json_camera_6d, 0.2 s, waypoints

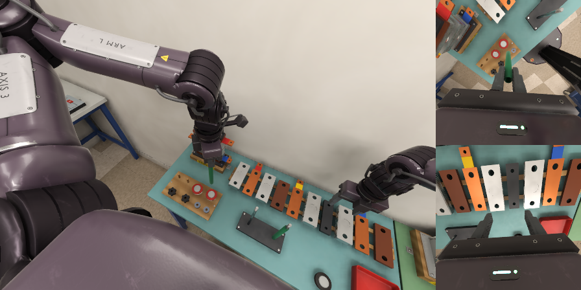R 451 221 587, 0 64 77, 88 37 -31, 65. L -23 49 510, 0 63 77, 20 76 -62, 15. Base. Camera 779, 0 -64 -77
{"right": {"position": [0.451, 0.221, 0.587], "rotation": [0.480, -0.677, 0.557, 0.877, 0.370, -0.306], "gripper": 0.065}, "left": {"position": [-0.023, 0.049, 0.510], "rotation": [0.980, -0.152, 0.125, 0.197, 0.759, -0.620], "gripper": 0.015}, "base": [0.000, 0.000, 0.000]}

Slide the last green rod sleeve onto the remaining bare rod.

{"right": {"position": [0.451, 0.221, 0.587], "rotation": [0.480, -0.677, 0.557, 0.877, 0.370, -0.307], "gripper": 0.065}, "left": {"position": [0.017, 0.053, 0.472], "rotation": [0.980, -0.156, 0.121, 0.197, 0.755, -0.625], "gripper": 0.000}, "base": [0.000, 0.000, 0.000]}
